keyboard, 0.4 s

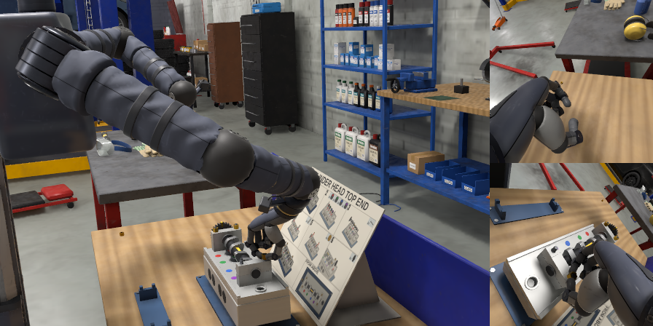R 19 528 1235, 0 100 -2, -73 1 69, 1, tips 17 34 106, 20 57 108, 6 44 69, -10 40 61, -21 40 55. L -189 358 1666, 30 92 25, 78 -8 -62, 12, tips 17 -28 106, 17 -66 108, 6 -44 74, -10 -40 66, -21 -39 59. Base. Camera 1452, -1 23 97, 100 5 0

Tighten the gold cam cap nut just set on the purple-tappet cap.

R> d2 f1 s2 e37 x1 middle 0 0 -3 ring 0 0 -3 little -1 1 -2
